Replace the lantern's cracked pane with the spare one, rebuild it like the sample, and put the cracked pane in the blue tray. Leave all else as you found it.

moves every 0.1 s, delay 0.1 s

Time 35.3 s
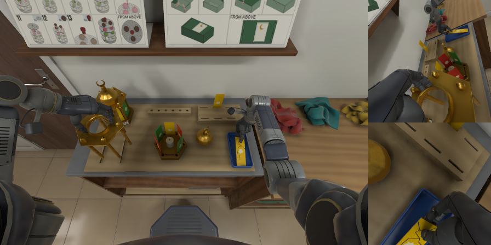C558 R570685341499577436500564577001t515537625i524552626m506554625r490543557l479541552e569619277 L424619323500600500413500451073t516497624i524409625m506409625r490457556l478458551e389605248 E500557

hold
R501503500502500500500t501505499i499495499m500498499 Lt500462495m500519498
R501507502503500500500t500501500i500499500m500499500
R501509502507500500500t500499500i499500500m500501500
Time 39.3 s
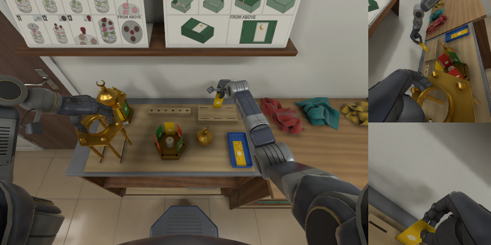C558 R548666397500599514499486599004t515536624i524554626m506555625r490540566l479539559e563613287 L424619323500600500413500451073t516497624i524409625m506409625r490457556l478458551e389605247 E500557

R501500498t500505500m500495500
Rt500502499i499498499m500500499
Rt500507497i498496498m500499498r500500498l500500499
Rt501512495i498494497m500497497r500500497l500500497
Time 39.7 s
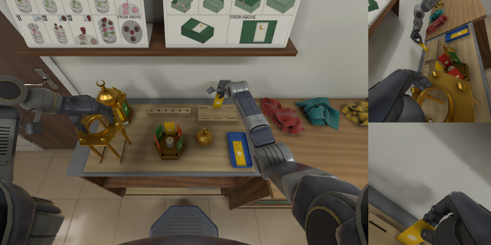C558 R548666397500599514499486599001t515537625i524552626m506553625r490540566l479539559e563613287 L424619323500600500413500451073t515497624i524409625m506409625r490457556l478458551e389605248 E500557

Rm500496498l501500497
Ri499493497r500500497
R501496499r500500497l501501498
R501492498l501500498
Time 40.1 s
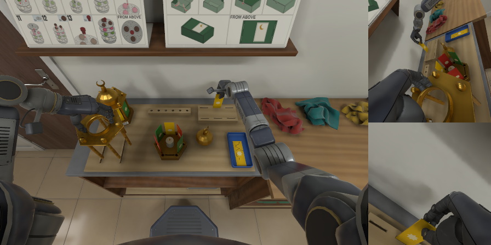C558 R548666397500599514499486599000t515539624i524552625m506553624r490540562l479540556e562613287 L424619323500600500413500451073t515497624i524409625m506409625r490457556l478458551e389605247 E500557

R501486498r500500497l500500498
R501481499l500500498
R501479499
R501482498r500501497l500501498
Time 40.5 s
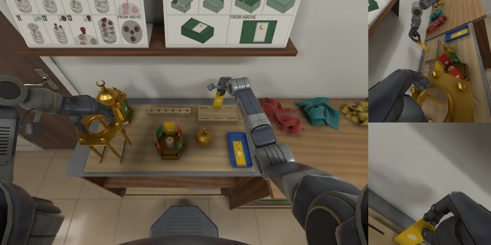C558 R548659397500599514499486599000t515539624i524552625m506553624r490540559l479540553e563613287 L424619323500600500413500451073t515497624i524409625m506409625r490457556l478458551e389605247 E500557

R501489498
R501495499
hold
Rm499495498r500501499l500501499
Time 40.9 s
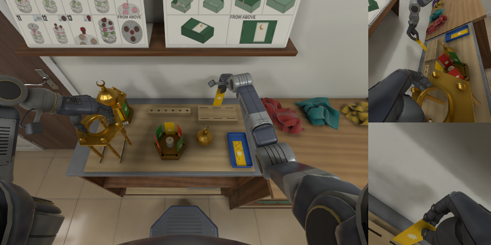C558 R548656397500599514499486599000t515539624i524552625m506553624r490541557l479541552e564613287 L424619323500600500413500451073t515497624i524409625m506409625r490457556l478458551e389605247 E500557

hold
R499497496
R496494493r499501499
R491488487
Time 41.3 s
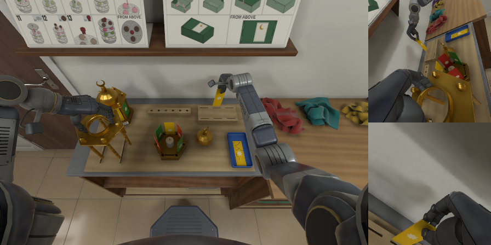C558 R547656397500599514499486599000t515539624i524552625m506553624r490542556l478542551e563613286 L424619323500600500413500451073t515497624i524409625m506409625r490457556l478458551e389605247 E500557

R483480478499501500500
R477474471e498509488
R473470467500501500500e497509488
R473469466499502500500
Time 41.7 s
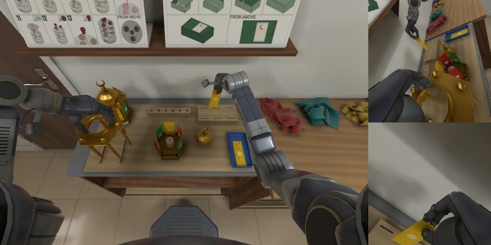C558 R537645386500599514500486599000t515539624i524552625m506553624r490542556l478542551e562618280 L424619323500600500413500451073t515497624i524409625m506409625r490457556l478458551e389605247 E500557

R471469466499502500500
R471471465499502500500
R470473464 Lt503462494
R469476462499501500500
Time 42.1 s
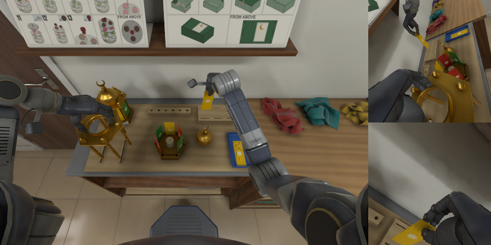C558 R524632371501599513503487599000t515539624i524551625m506553624r490542556l478542551e558621277 L424619323500600500413500451073t515497624i524409625m506409625r490457556l478458551e389605248 E500557

R468480461499502501500
R466485460
R465489459498501500500
R466493459
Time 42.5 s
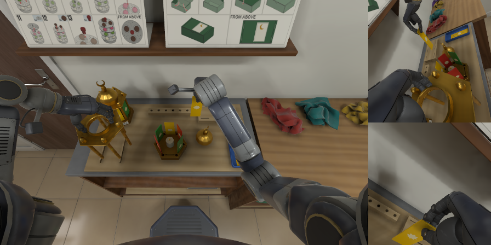C558 R509626354500599512505488599000t515539624i524551625m506553624r490542556l478542551e553622275 L424619323500600500413500451073t516497624i524409625m506409625r490457556l478458551e389605248 E500557

R466497459499502500500
R466499459499502500500
R465499458499501500500e487498503
R467501460499501500500
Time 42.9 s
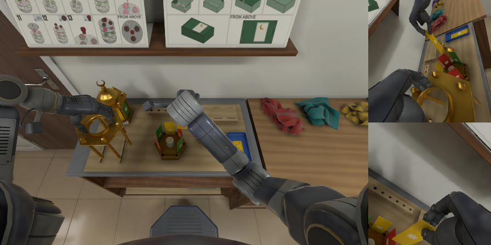C558 R493625337501599511507489599000t515539624i524551625m506553624r490542556l478542551e548622274 L424619324500600500413500451073t516497624i524409625m506409625r490457556l478458551e389605248 E500557

R470504463499502500500
R475512470
R485526481
R494539490
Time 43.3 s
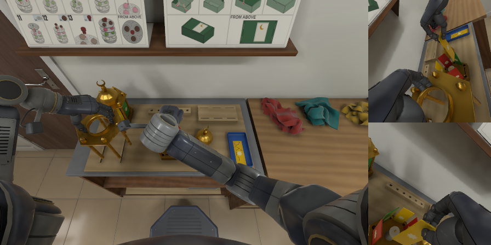C558 R482631325501599511509489599000t515539624i524551625m506553624r490542556l478542551e544623272 L424619324500600500413500451073t516497624i524409625m506409625r490457556l478458551e390605248 E500557

R499547496t502510497r500501500
R501546498
R502540498
R501530499
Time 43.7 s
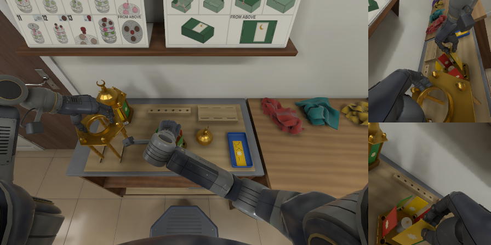C558 R482651324501599510509490599000t515538624i524551625m506553624r490543556l478542551e548627262 L424619324500600500413500451073t516497624i524409625m506409625r490457556l478458551e389605248 E500557

R501521499
R501513499
hold
hold
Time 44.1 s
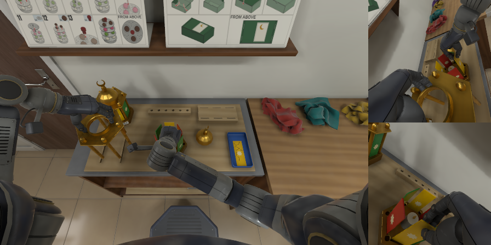C558 R482657324501599510509490599000t515538624i524551625m506553624r490543556l478542551e549628260 L424619324500600500413500451073t516497624i524409625m506409625r490457556l478458551e389605248 E500557

Lt501462494m501519497
hold
R501500498
R500500498500499499500
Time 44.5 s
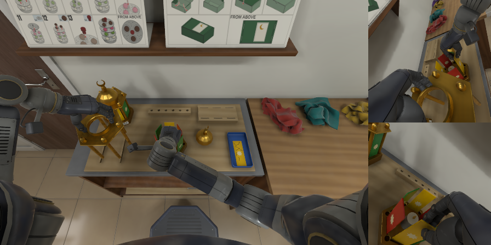C558 R482657324501599510509490599000t515538624i524551625m506553624r490543556l478542551e549628260 L424619324500600500413500451073t515497624i524410625m506409625r490457556l478458551e389605248 E500557

R499500498500497498500
R499501498500497498500
R500502498500498499500
R500503498
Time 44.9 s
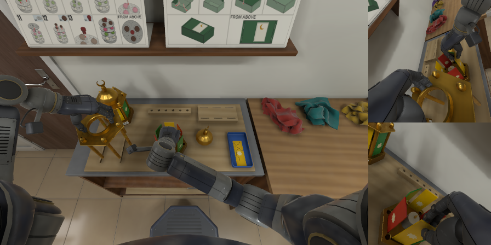C558 R481658324503599510505490599000t515538624i524551625m506553624r490543556l478542551e549628260 L424619324500600500413500451073t515497624i524410625m506409625r490457556l478458551e389605248 E500557

R501504498
R501505498
R502505499
R501505499
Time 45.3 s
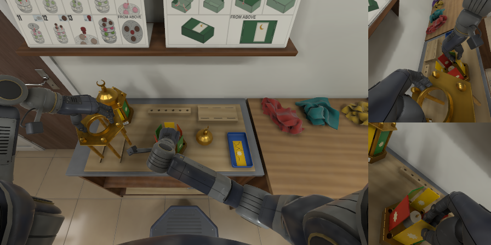C558 R481660324503599510505490599000t515538624i524551625m506553624r490543556l478542551e549628259 L424619324500600500413500451073t515497624i524410625m506409625r490457556l478458551e389605248 E500557

R501505499
R501505498
R502505498
R501505499
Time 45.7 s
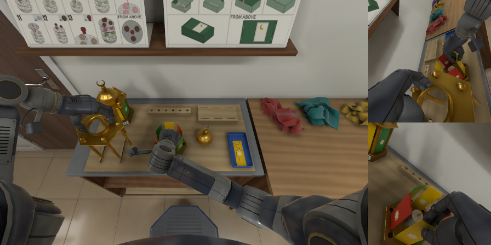C558 R481663324503599510505490599000t515538624i524551625m506553624r490543556l478542551e549628259 L424619324500600500413500451073t515497624i524410625m506409625r490457556l478458551e389605248 E500557

R501505499 Lt503462494m500519497
R501504499
R502504499
hold
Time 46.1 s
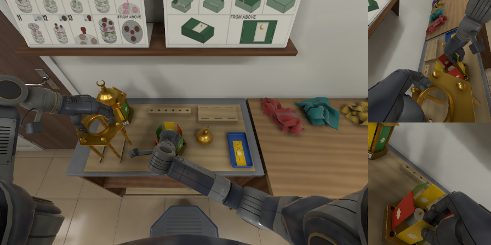C558 R481665324503599510505490599000t515538624i524551625m506553624r490543556l478542551e549628258 L424619324500600500413500451073t516497624i524409625m506409625r490457556l478458551e389605248 E500557

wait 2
Rt501507498i498496498m500497498
R501498498t500501500i500499500m500499500
Rt500499500i500501500m500501500
R501497499t500498500i501503500m500503500
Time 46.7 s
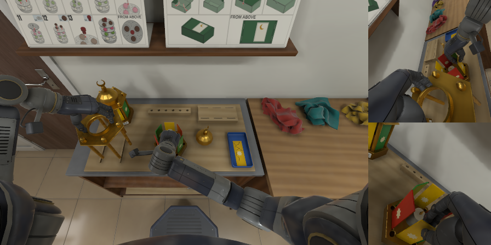C558 R481665324503599510505490599000t515537624i524552625m506553625r490543556l478542551e549628258 L424619324500600500413500451073t516497624i524409625m506409625r490457556l478458551e389605248 E500557

R501492499t500497500i500504500m500504500
R501486499t500494500i500509500m500507500r500499501l500499501
R502477499t500486500i500516500m500515501r500500503
R504471500500499500500t500480500i500521500m500521501r500499504l501498505
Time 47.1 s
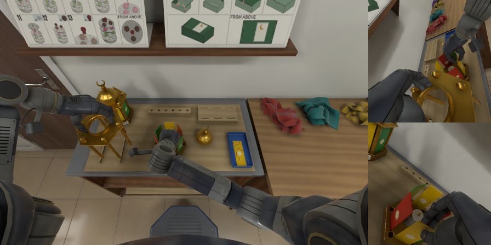C558 R481661324503599510505490599011t515533624i524559625m506559624r490542557l478541551e549628259 L424619324500600500413500451073t516497624i524409625m506409625r490457556l478458551e389605248 E500557

R512477505499494500500t500485500r500497504l501499503
R522487511498489500500i499509500r500498506l500499503 L502497499
R531496516498485500500l500499504 L506497500
R536500518498483500500r500500504 L512497501
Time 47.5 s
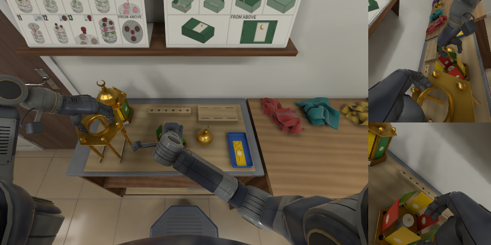C558 R487653327502600508494492599047t515516624i524577625m506578625r490540563l478540555e553629255 L424619324500600500413500451073t516497624i524409625m506409625r490457556l478458551e390605248 E500557

R538502519498482500500i500501500l501500503 L521497503
R537503519498482499500 L529498506
R536505520499482499500r500500501 L538498509
R535507519498482500500l500500501 L545498511e504498525
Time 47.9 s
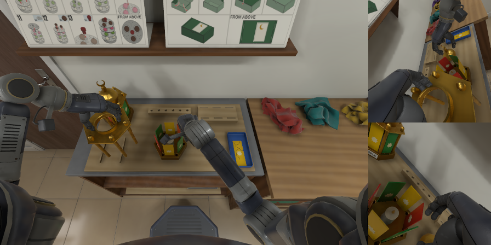C558 R502654336501600505468496595048t515515624i524578625m506578625r490540566l479539559e554630249 L434619326500600500413500451073t516497624i524410625m506409625r490457556l478458551e391605254 E500557

R535510518498482500500 L549497512e505497528
R534512518498482500500e510498514 L550497512e507497531
R533513517499482500500e513497518 L550497512e510496533
R531513515499483500500 L549497511e512495534
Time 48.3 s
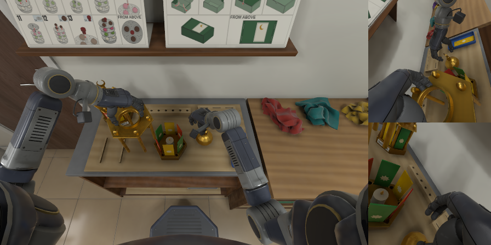C558 R517659344500600502444498583048t515515624i524578625m506578625r490540566l478539560e558629253 L455618332500600500413500451073t516497624i524409625m506409625r490457556l478458551e394604268 E500557

R522511511499487500500 L548497511e514494534
R514507507499492500500 L544498510e515494532
R507503502 L536498508e514494527
R502500499500499499500 L527498505e512496520
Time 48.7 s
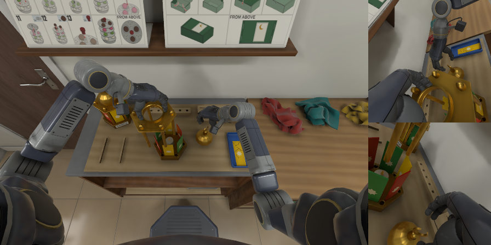C558 R525663349499600500431500572048t515515624i524578625m506578625r490540566l478539560e561628257 L474619337500600500413499451073t516497624i524409625m506409625r490457556l478458551e400601281 E500557

L515501502e508499510
L507503500e504501503
L502502499e501501500
hold
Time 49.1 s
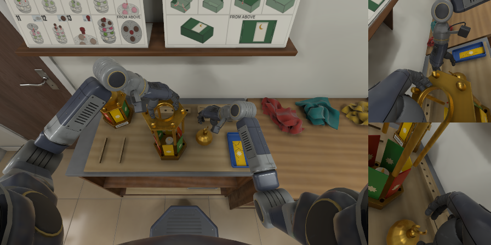C558 R526663349500600500431500572048t515515624i524578625m506578625r490540566l478539560e561627258 L480620338500600500413500451073t516497624i524409625m506409625r490457556l478458551e403602283 E500557

hold
hold
hold
hold
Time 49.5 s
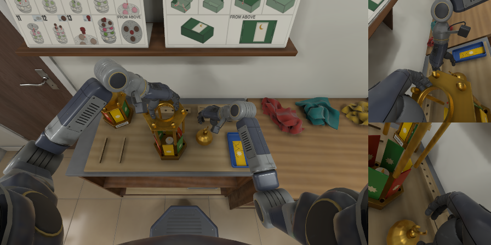C558 R526663349500600500431500572048t515515624i524578625m506578625r490540566l478539560e561627258 L480620338500600500413500451073t516497624i524409625m506409625r490457556l478458551e403602283 E500557

hold
L500501499
L499505499
L499510499
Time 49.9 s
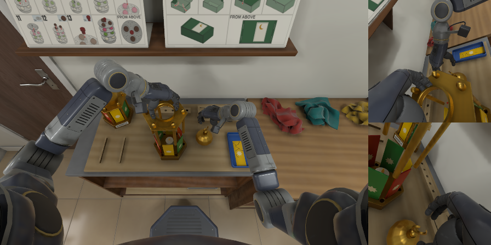C558 R526663349500600500431500572048t515515624i524578625m506578625r490540566l478539560e561627258 L480621338500600500413500451073t516497624i524409625m506409625r490457556l478458551e403602283 E500557

L500514499
L501521499
L501528498
L500532498
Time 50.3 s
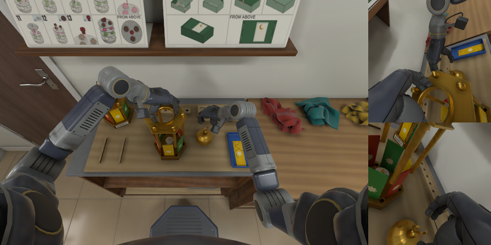C558 R526663349500600500431500572048t515515624i524578625m506578625r490540566l478539560e561627258 L480630339500600500413500451073t516497624i524409625m506409625r490457556l478458551e404607278 E500557

L500534498e504512486
L500532498e504509489
L500527498
L500518499
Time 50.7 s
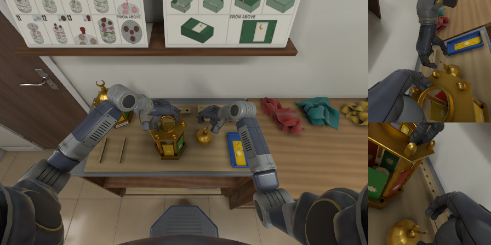C558 R526663349500600500431500572048t515515624i524578625m506578625r490540566l478539560e561627258 L480643338500600500413500451073t516497624i524409625m506409625r490457556l478458551e406611273 E500557

L501510499
hold
L500499498
hold
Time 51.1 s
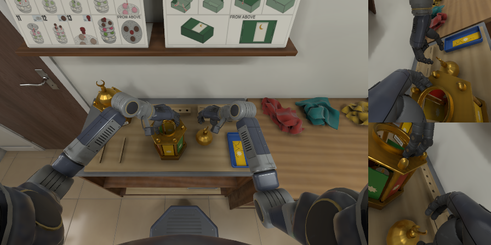C558 R526663349500600500431500572048t515515624i524578625m506578625r490540566l478539560e561627258 L480650339500600500413500451073t516497624i524409625m506409625r490457556l478458551e407614270 E500557

hold
hold
hold
hold
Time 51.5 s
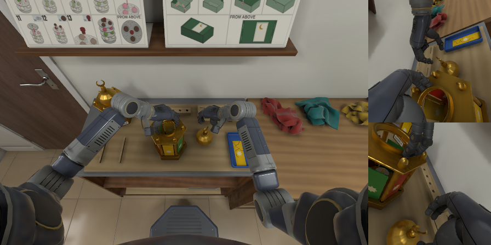C558 R526663349500600500431500572048t515515624i524578625m506578625r490540566l478539560e561627258 L480650338500600500413500451073t516497624i524409625m506409625r490457556l478458551e407614270 E500557

hold
L501499499500501500500
L501500499
L500501499
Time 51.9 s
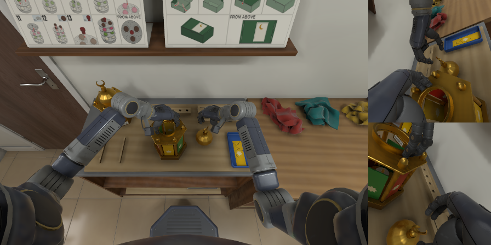C558 R526663349500600500431500572048t515515624i524578625m506578625r490540566l478539560e561627258 L480650339500600500412500452073t516497624i524409625m506409625r490457556l478458551e407613270 E500557

L500502499
L500502499t501462495i498521500
L501501499
L500500499
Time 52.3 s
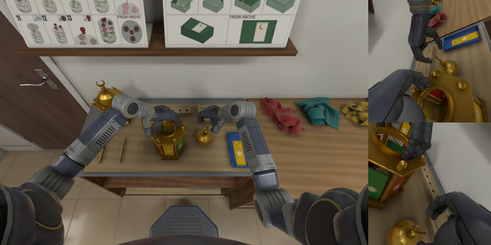C558 R526663349500600500431500572048t515515624i524578625m506578625r490540566l478539560e561627258 L480652339500600500412500452073t516497624i524410626m506409625r490457556l478458551e408614270 E500557

hold
L500498498
hold
hold
hold
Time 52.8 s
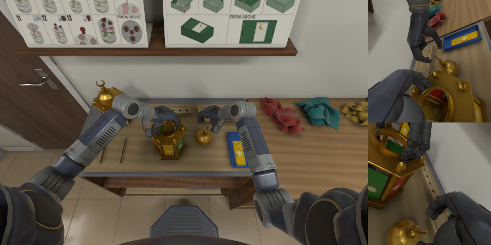C558 R526663349500600500431500572048t515515624i524578625m506578625r490540566l478539560e561627258 L480652339500600500412500452073t515497624i524410626m506409625r490457556l478458551e408614270 E500557

L501500499
L501504498
L501506497
L500507497
L501506497500499500500
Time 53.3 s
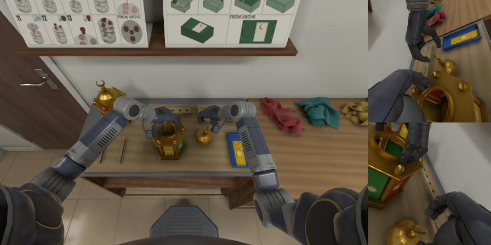C558 R526663349500600500431500572048t515515624i524578625m506578625r490540566l478539560e561627258 L480655338500600500412500452073t515497624i524410626m506409625r490457556l478458551e408615268 E500557

L501505497
L501502498
hold
hold
